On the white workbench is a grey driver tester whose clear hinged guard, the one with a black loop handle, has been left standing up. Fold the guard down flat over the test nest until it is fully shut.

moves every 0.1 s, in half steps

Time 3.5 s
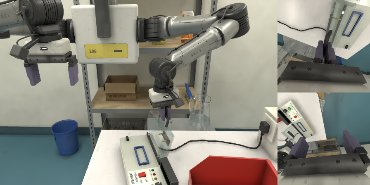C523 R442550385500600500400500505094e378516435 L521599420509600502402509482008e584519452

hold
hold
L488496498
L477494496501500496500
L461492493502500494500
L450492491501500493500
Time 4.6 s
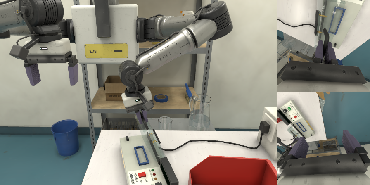C523 R442550385500600500400500505094e378516435 L500600416523597504405523481009e561517436

L441530489502502491500
L445538490502502491500
L450544491503502490500
L454550493503502490500
L458552494504502493500
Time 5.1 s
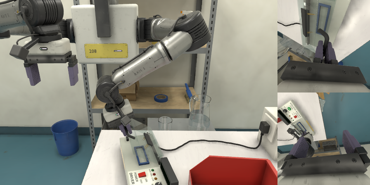C523 R442550385500600500400500505094e378516435 L486611413533594505408533481009e541524427

L467550496504502493500
L476548498504502493500e454532490
L483542499504502495500e464526493
L487538500504502495500
L490532499
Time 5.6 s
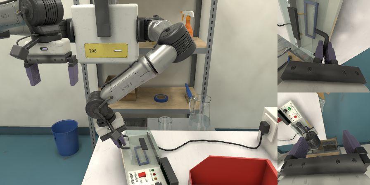C523 R442551385500600500400500505094e378516435 L481622412540591507410540482008e529533425

L494526500504502498500
L494520500503502500500
L496516502503502500500
L497514500503502500500
L497516500
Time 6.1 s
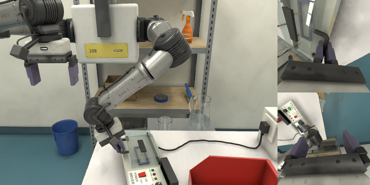C523 R442550385500600500400500505094e378516435 L480627412542590507411543482008e525537424

L497518500
L497516500
hold
hold
L497510500503502503510
L497504500503502503516
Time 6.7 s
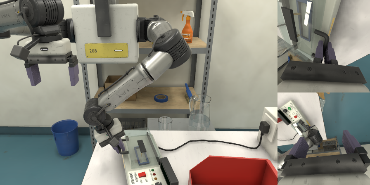C523 R442551385500600500400500505094e378516435 L480627412542590507412543482008e525537424

L497502500
hold
hold
L500500500502502501500
hold
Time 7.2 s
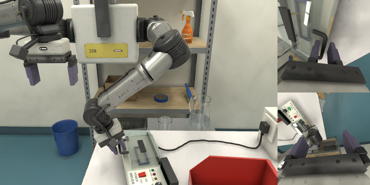C523 R442550385500600500400500505094e378516435 L480627412542591508411542483024e525538424

L500496500
L493480499
L486458498
L482428500e494448500
L485408503500500500540
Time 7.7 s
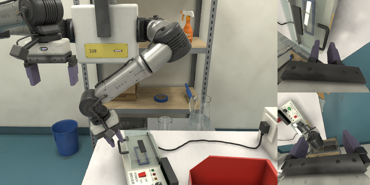C523 R442551385500600500400500505094e378516435 L477616412541591508411542484024e525532424

L501400511500500500540
L519404518500500500540
L529424519501500498540
L527450518501500498536
L517476511
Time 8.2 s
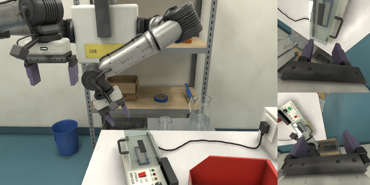C523 R442550385500600500400500505094e378516435 L482597416542591507411542484056e533518427

hold
hold
hold
hold
hold
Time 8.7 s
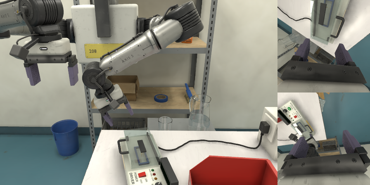C523 R442550385500600500400500505094e378516435 L482596417542591508411542484070e534517427

hold
hold
hold
hold
hold
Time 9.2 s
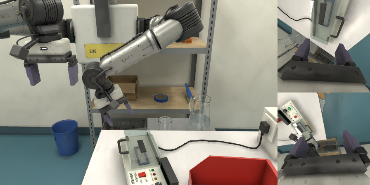C523 R442550385500600500400500505094e378516435 L482596417542591508411542484070e534517427

done
